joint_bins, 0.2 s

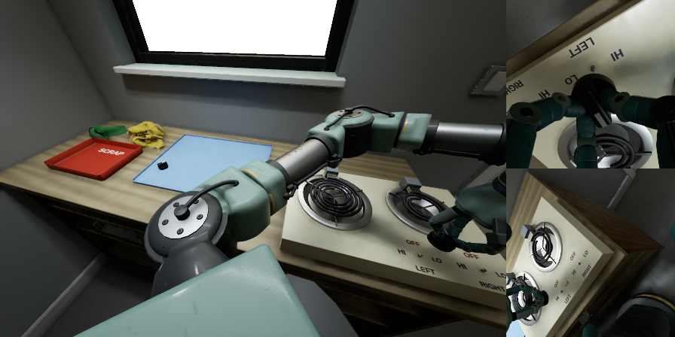R joints 104 48 -79 78 -98 86 -41, 642 -245 1309, 45 50 -74, -49 -55 -67, 142, tips 0 -82 146, 71 41 146, -71 41 146. L joints 95 17 -79 83 -133 129 160, 536 53 1167, 0 1 -100, -75 66 0, 8, tips 0 16 144, 6 -8 143, -6 -8 143. Torso joints 482. Base. Head 64 40. Camera 65 75 1527, 33 69 -64, 90 -44 0

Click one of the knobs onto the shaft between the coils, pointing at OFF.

128 128 128 128 128 128 128 255 128 128 128 128 128 128 128 128 128 121 129 128 132 125 123 133 40 128 128 128 128 128 128 128 128 128 128 128 128 128 128 128
